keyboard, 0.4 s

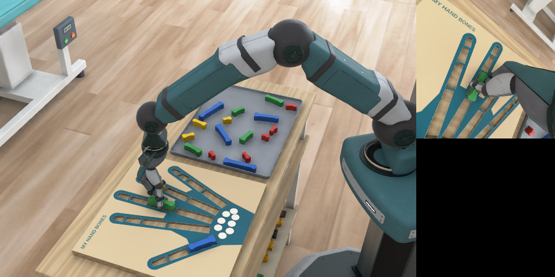R -110 967 936, 51 80 -31, -68 60 42, 0, tips 47 45 120, 21 46 120, 5 41 64. Base. Camera 1001, 0 64 77, 100 0 0

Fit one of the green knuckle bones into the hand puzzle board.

> f7
